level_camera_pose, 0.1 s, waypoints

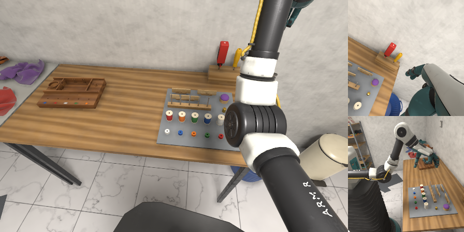R 257 226 465, 0 100 0, 26 0 97, 96, tips 15 -12 123, 24 105 124, 6 106 125, -10 39 71, -21 38 65. Base. Head 15 49. Camera 1444, -1 77 63, 100 1 0
R564556366500600500526500597096t500500500i500500500m500500500r500500500l500500500 B500500500 E500500

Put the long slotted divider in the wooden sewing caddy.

Rr500500499l500501495
